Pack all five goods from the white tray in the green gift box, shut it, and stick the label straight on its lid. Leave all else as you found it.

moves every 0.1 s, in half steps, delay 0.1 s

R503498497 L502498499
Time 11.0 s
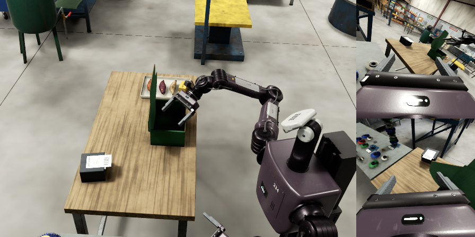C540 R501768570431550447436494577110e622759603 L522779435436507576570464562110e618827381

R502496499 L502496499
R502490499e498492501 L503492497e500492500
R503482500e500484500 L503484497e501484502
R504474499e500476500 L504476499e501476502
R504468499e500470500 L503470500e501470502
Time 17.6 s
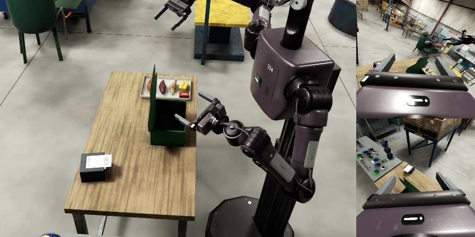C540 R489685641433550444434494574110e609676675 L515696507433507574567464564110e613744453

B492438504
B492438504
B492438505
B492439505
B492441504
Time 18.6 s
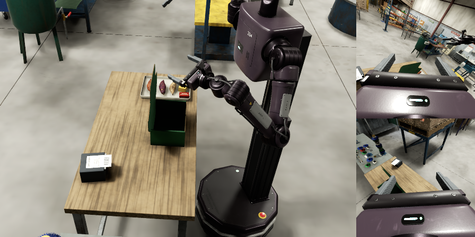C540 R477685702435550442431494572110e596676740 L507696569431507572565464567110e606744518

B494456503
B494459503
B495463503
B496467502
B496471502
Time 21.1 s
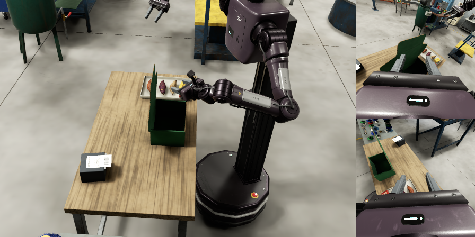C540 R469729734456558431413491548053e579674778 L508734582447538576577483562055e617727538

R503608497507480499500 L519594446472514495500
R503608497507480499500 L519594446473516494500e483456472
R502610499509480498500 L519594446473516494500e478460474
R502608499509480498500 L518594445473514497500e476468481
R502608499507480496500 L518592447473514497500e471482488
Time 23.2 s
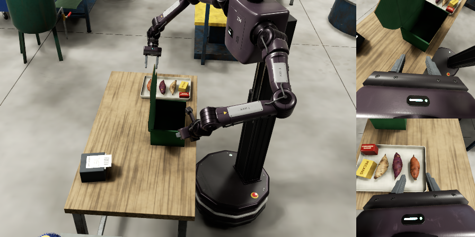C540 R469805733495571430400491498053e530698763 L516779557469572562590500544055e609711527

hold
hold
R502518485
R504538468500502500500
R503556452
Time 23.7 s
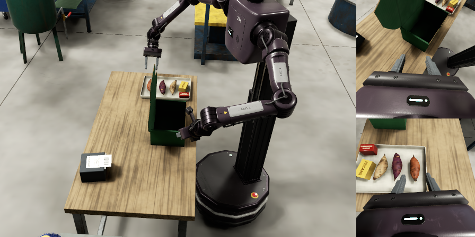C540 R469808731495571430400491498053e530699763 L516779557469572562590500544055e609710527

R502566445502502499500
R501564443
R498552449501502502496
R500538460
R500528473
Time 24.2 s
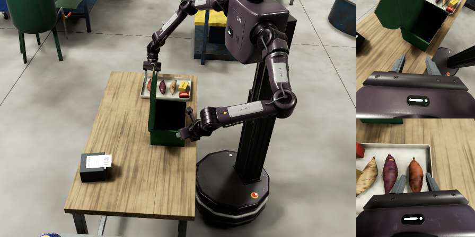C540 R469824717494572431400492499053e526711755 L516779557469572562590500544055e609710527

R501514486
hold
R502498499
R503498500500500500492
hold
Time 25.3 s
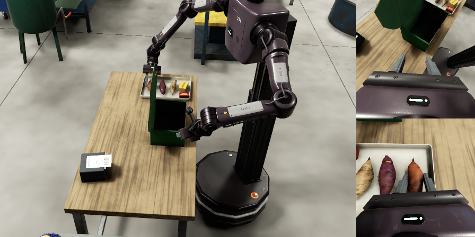C540 R469827714494572431400492500040e525714752 L516779557469572562590500544055e609710527

R506426519500502500500
R517418507499506498500
R530428474499516498500
R544446435497524500500
R553458414497530500500
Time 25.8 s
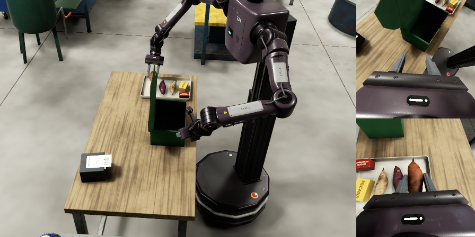C540 R473809713488572432401492509040e532699764 L516779557469572562590500544055e609710527

R553462409497532497500
R553462409497530497500
R553464411497530500500
R553466411497530500500
R553466411499530498500
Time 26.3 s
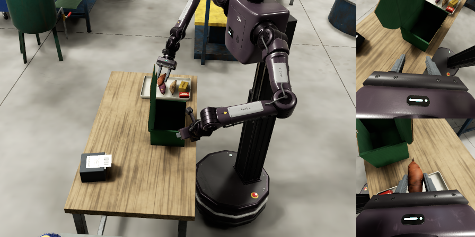C540 R487799689470571437407494537040e541692771 L516779557469572562590500544055e609711527

R547468408499530498500
R542472405497532497500e473538478
R534480402497532497500e458554465
R523484398499532498500 L501500502
R514492397500532500500
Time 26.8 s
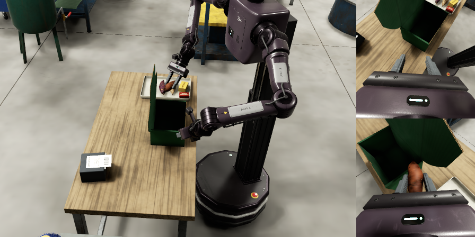C540 R499792663454571447422497563040e536700767 L516779557469572562590500544055e609711527

R507496396499534498500
R497504396499532498500
R490508397499532498500
R489508396499532498500
R490508397499530498500
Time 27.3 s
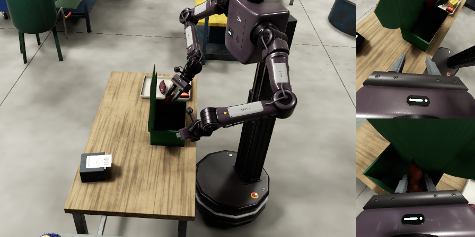C540 R498793634441572463446499584040e525724743 L516779557469572562590500544055e609711527

R487508400497528500500
R488506407497528500500
R494504426499522498500
R498502449500514500500
R500500476500508500500
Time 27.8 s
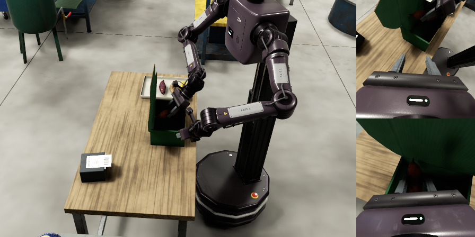C540 R495795609435572478468500595040e523737710 L516779556469572562590500544055e609710527

hold
R501498504
hold
hold
hold
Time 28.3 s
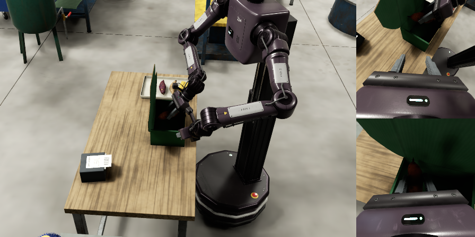C540 R495795607434572479470500595040e523738706 L516779557469572562590500544055e609710527

R503498503
R501500504
hold
R501498504
hold
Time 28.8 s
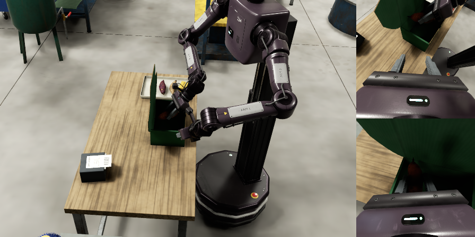C540 R495796607434572479470500595040e523738706 L516779557469572562590500544055e609711527

hold
R501510502499504496500
R500522500499510490500
R500536500498516486500
R498544501497520481500
R500552503500522479500
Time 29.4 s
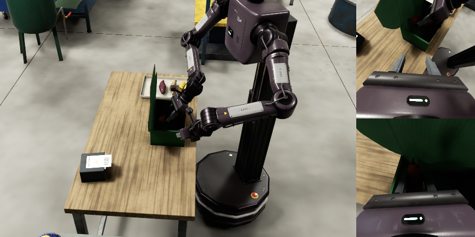C540 R494800607438576484477502597040e528742704 L516779557469572562590500544055e609711527

R500554503500522479500
R501558502497522479500
R501562502499520480500
R503562503498518483500
R503556503499514487500e531508460
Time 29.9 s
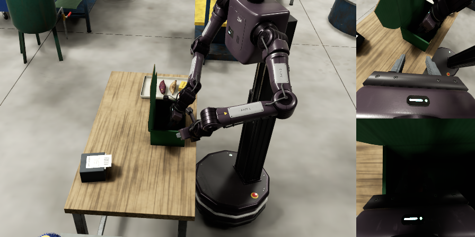C540 R494817607452588495498505600040e541749696 L516779556469572562590500544055e609711527

R503544503499506493500
R501532502499502498511
R500516503
hold
hold
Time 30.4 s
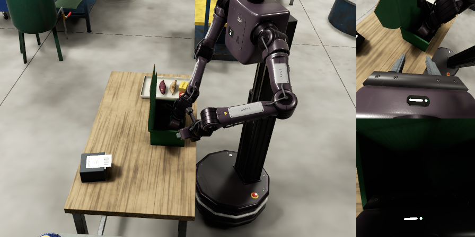C540 R494828607458591497505505600043e546750690 L516779556469572562590500544055e609711527

R501498502
hold
hold
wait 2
R501498504
hold
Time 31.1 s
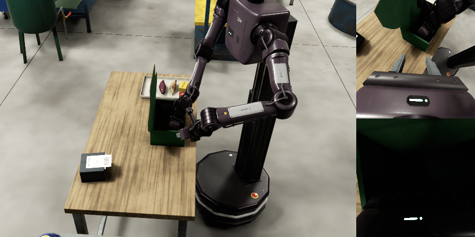C540 R494828607458591497505505600051e546750690 L516779556469572562590500544055e609711527

hold
hold
R501474502
R501448502501498502500
R501428504501492507500
R502418506499486514500
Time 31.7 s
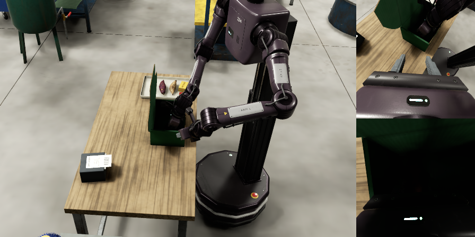C540 R494822607457590497504505600051e545750692 L516779556469572562590500544055e609711527

R502420506500480521500
R502428506501476526500
R503438513501474526500
R504446526500472521500
R504462553500468516500
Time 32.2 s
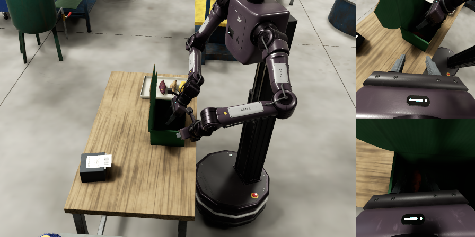C540 R495802608442581487484504599051e532745704 L516779557469572562590500544055e609711527

R503478580499466508500e497476612
R503492598498466504500e521476628
R503498604498466504500
R503500604500466503500
R503500601498468501500
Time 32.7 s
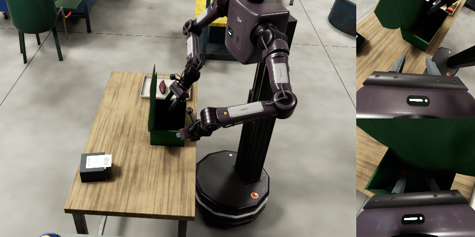C540 R495797629442575468454502589051e531735735 L516779557469572562590500544055e609711527

R504502602498468501500
R503504604498468501500
R500506603500466500500
R497510603500466500500
R496512605498466501500
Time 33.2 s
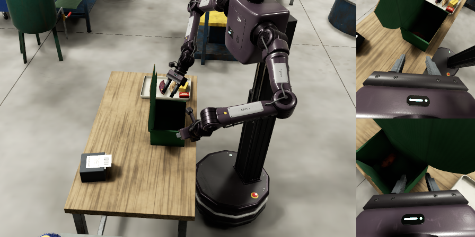C540 R495798657454574451429502570051e537713762 L516779557469572562590500544055e609711527

R494516603498468501500
R493520602498468501500
R492522600498466501500
R490524599498466501500
R489526597497466503500
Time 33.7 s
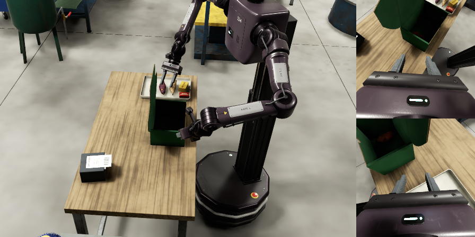C540 R493803685471574439410502544051e542696771 L516779557469572562590500544055e609711527

R490526599498466501500
R489526600498468501500
R489526594498468501500
R493524589498470501500
R494518569498476501500
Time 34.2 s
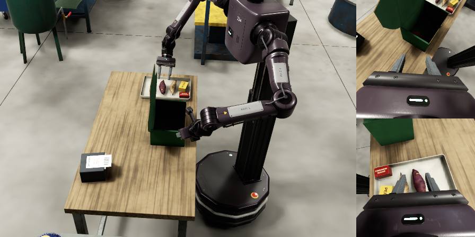C540 R489810713491572432401501514051e542697770 L516779557469572562590500544055e609711527

R497514548500484500500
R500506524
hold
hold
R503498500500498500500
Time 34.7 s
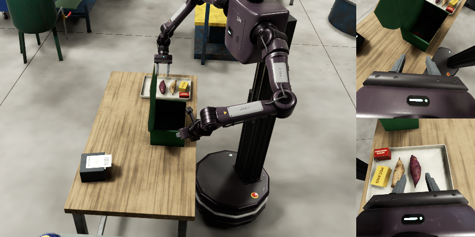C540 R487813724499572430400500502051e539701768 L516779557469572562590500544055e609711527

hold
hold
hold
hold
R502498496
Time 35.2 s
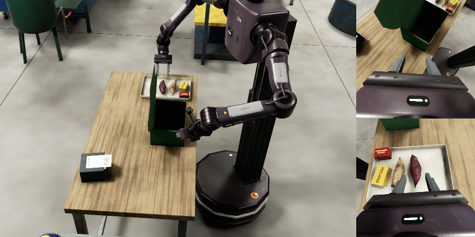C540 R487814724500572430400500501051e538701768 L516779557469572562590500544055e609711527

R503498495
hold
hold
hold
R499510487501496502504
R498524473501492502500
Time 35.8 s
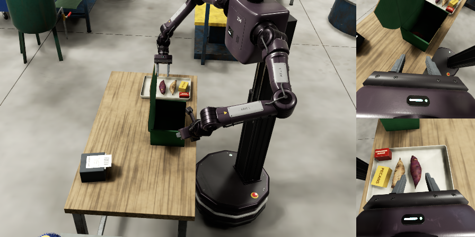C540 R487814723500572430400500500051e538701768 L516779557469572562590500544055e609711527

R498536462500494500500
R500542457500496500500
R503540458
R502534463500500500493
R503528473
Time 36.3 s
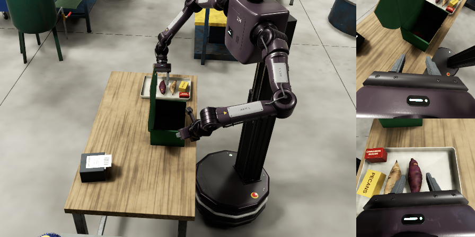C540 R487824713503572430400500496055e534709762 L516779557469572562590500544055e609711527

R504520480
R504510489
R500502497501500502500
hold
R501498502500500500492
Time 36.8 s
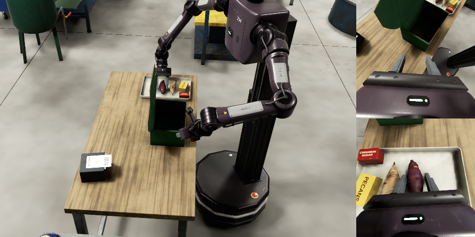C540 R487828709503572431400500496048e533713759 L516779557469572562590500544055e609711527

hold
R502498499500500500492
hold
hold
hold
R502478509500500500492
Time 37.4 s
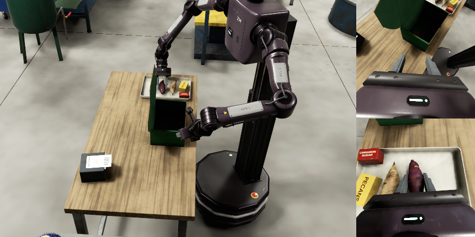C540 R487828709503572431400500496038e533713759 L516779557469572562590500544055e609711527

R502454517
R501432520500502500500
R505424512500506500500
R508434479498518501500
R512450444498528501500
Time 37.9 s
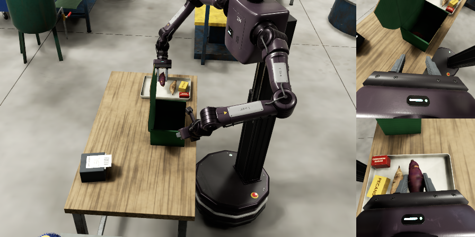C540 R487813712500572431400500500038e536703766 L516779557469572562590500544055e609711527

R514462422500534500500
R513468417500536500500
R514474416498536501500
R513474417498536501500
R514476419500534500500
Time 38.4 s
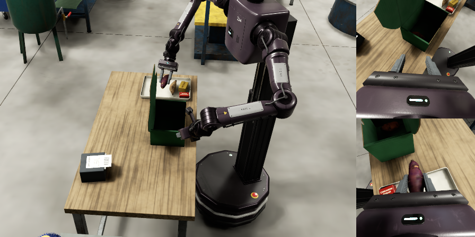C540 R491805691477572435405500532038e542696771 L516779557469572562590500544055e609711527

R514476419500534500500
R513478417498536501500
R511480419500536500500
R510484420500536500500e481558469
R507486420500534500500
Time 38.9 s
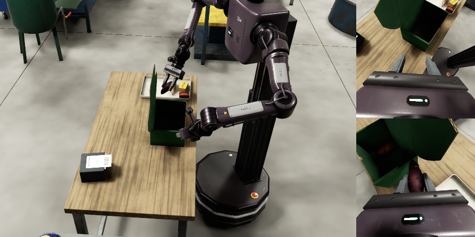C540 R494799668457572446421500562038e541704768 L516779557469572562590500544055e609711527

R506488418500534500500
R506490418500536500500
R503494418501536502500
R501496419501536502500
R500496418498536501500
